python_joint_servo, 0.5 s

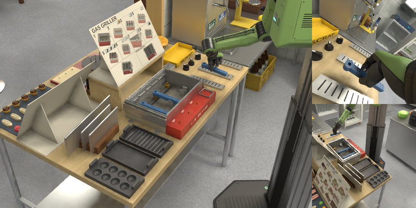R joints -11 32 84 -97 126, 258 -486 898, -1 -5 -100, -60 -80 5, 17, tips 15 31 124, 24 63 126, 6 63 125, -10 41 57. Torso joints 931. Base. Camera 603 1325 2008, -1 -80 -60, -100 2 0
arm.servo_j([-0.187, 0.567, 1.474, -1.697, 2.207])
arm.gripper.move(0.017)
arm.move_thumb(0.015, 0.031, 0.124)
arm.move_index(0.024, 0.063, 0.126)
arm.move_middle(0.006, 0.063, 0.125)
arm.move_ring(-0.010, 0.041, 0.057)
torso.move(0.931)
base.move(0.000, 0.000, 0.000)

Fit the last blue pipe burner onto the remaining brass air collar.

arm.servo_j([0.021, 0.550, 1.508, -1.948, 2.288])
arm.gripper.move(0.002)
arm.move_thumb(0.018, 0.052, 0.116)
arm.move_index(0.022, 0.050, 0.122)
arm.move_middle(0.006, 0.053, 0.121)
arm.move_ring(-0.010, 0.041, 0.056)
